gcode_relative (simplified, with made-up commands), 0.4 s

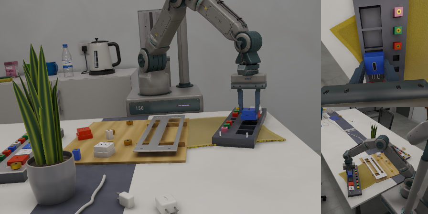R 527 342 78, 1 0 -100, -36 -93 0, 41. Base. Camera 1643 87 355, -97 -4 -22, -3 100 -7

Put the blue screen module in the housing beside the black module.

G91 G1 X0.3 Y0.2 Z-17.4 A-0.1 B-0.4 C0.0 S31.3
